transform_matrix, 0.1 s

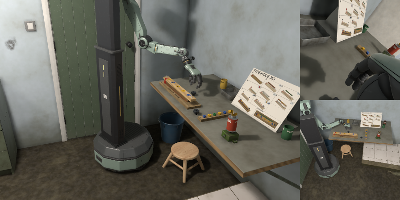R 240 -616 89, 0 -3 -100, -13 -99 3, 54, tips 19 19 148, 30 92 150, 8 93 150, -13 48 80. Base. Camera -1307 -1752 854, 62 66 -43, 73 -68 2
matrix: 0.991 -0.132 0.002 0.240 -0.131 -0.991 -0.030 -0.616 0.005 0.029 -1.000 0.089; gripper: 0.054; thumb: 0.019 0.019 0.148; index: 0.030 0.092 0.150; middle: 0.008 0.093 0.150; ring: -0.013 0.048 0.080
base: 0.000 0.000 0.000

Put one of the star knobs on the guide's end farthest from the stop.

matrix: 0.991 -0.131 0.001 0.240 -0.131 -0.991 -0.030 -0.615 0.005 0.030 -1.000 0.083; index: 0.030 0.093 0.150; middle: 0.009 0.094 0.149
